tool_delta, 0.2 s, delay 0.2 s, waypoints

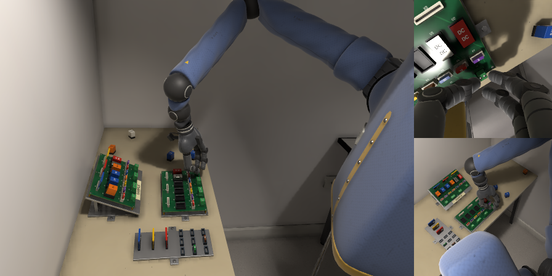R 15 685 1041, 29 94 15, 40 -26 88, 7, tips 0 -15 175, 15 18 178, -15 9 175. Base. Camera 748, 3 47 88, 100 -7 0

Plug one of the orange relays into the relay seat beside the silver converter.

R501501494500500500526t500487502i500509500m500518503 B500500500
